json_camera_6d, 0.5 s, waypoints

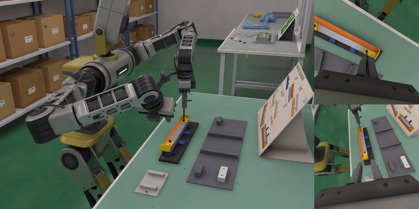R 20 43 1074, 24 40 88, 94 12 -31, 26. L 116 1 1399, 2 93 37, 9 -37 92, 5. Base. Camera 650, -1 -93 -38
{"right": {"position": [0.020, 0.043, 1.074], "rotation": [0.227, -0.909, 0.350, 0.943, 0.115, -0.313], "gripper": 0.026}, "left": {"position": [0.116, 0.001, 1.399], "rotation": [-0.996, -0.017, 0.086, 0.086, -0.372, 0.924], "gripper": 0.005}, "base": [0.000, 0.000, 0.000]}

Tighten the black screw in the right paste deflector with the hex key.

{"right": {"position": [0.020, 0.043, 1.074], "rotation": [0.227, -0.909, 0.350, 0.943, 0.116, -0.312], "gripper": 0.026}, "left": {"position": [0.116, 0.001, 1.399], "rotation": [-0.990, 0.066, -0.121, -0.137, -0.371, 0.918], "gripper": 0.000}, "base": [0.000, 0.000, 0.000]}
